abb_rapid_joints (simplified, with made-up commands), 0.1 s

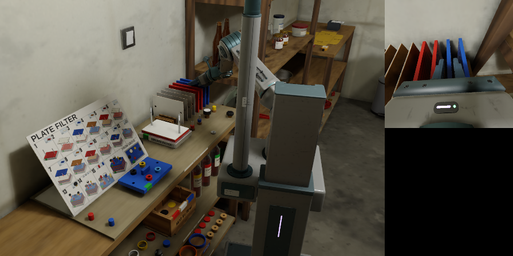R joints -47 60 -28 78 -68 -53 61, 645 494 133, 24 84 -49, 96 -28 0, 22. Torso joints 528. Base. Camera -1087 77 833, 85 20 -48, 23 -97 0
MoveAbsJ [-46.7,59.6,-28.1,78.1,-68.0,-52.6,60.6], v10, fine, tool0;
g_MoveTo 22.1;
Set_torso [528.4];
Set_base [0.0,0.0,0.0];

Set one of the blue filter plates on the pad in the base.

MoveAbsJ [-46.7,60.1,-28.1,78.0,-67.4,-52.6,60.1], v50, fine, tool0;
